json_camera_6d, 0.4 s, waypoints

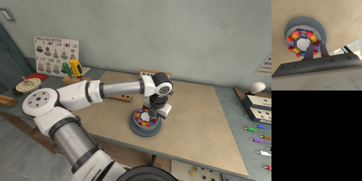R 90 141 545, 0 74 68, 81 40 -43, 21. Base. Head 14 43. Camera 553, 0 -74 -68
{"arm": {"position": [0.090, 0.141, 0.545], "rotation": [0.586, -0.548, 0.596, 0.810, 0.396, -0.432], "gripper": 0.021}, "base": [0.000, 0.000, 0.000], "head": [0.245, 0.742]}

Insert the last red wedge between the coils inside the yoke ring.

{"arm": {"position": [0.090, 0.131, 0.536], "rotation": [0.586, -0.549, 0.596, 0.810, 0.397, -0.431], "gripper": 0.018}, "base": [0.000, 0.000, 0.000], "head": [0.244, 0.742]}
